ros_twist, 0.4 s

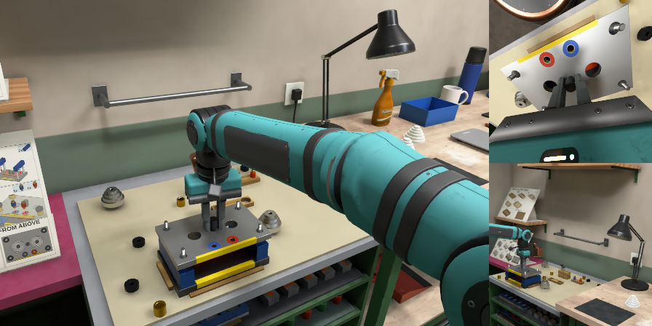R 470 -140 114, 0 0 -100, 51 86 0, 18. Camera 8 333 601, 56 -69 -45, -77 -64 4

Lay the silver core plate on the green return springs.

twist: {linear: {x: 0.000, y: 0.000, z: -0.025}, angular: {x: 0.00, y: 0.00, z: 0.00}}
gripper: {position: 0.000}
